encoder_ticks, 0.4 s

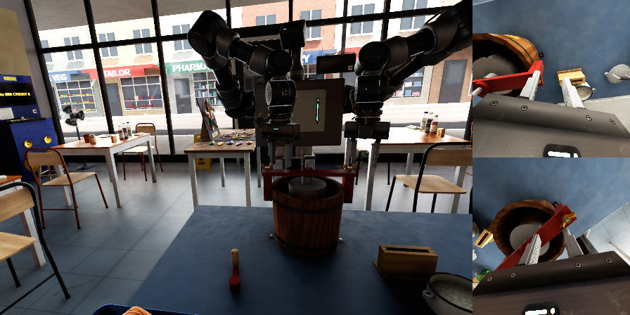R joints 129 9 -117 119 -54 24 49, 422 -74 267, 0 0 -100, -51 -86 0, 44. L joints 124 25 -111 126 -67 21 -13, 421 169 266, 0 0 -100, 39 92 0, 44. Torso joints 697. Base. Camera 1150 -83 482, -95 -17 -26, -16 99 -5
3511,2146,719,3401,1430,2324,2610,44,3454,2334,787,3487,1282,2285,1897,44,697,0,0,2048

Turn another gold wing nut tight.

3506,2167,680,3347,1426,2342,2435,44,3435,2295,781,3387,1266,2301,1903,44,697,0,0,2048
